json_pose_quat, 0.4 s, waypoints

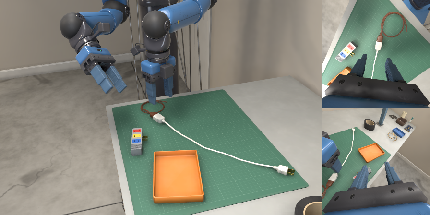R 509 -285 197, 74 35 -57, 63 -65 42, 48. L 442 -143 106, 0 0 -100, -43 90 0, 54. Base. Camera 1282 -339 589, -83 19 -52, 26 97 -5
{"right": {"position": [0.509, -0.285, 0.197], "rotation": [0.020, 0.783, 0.417, 0.461], "gripper": 0.048}, "left": {"position": [0.442, -0.143, 0.106], "rotation": [0.001, -0.219, 0.976, 0.002], "gripper": 0.054}, "base": [0.000, 0.000, 0.000]}

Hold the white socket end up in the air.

{"right": {"position": [0.509, -0.285, 0.141]}, "left": {"position": [0.442, -0.144, 0.049]}}
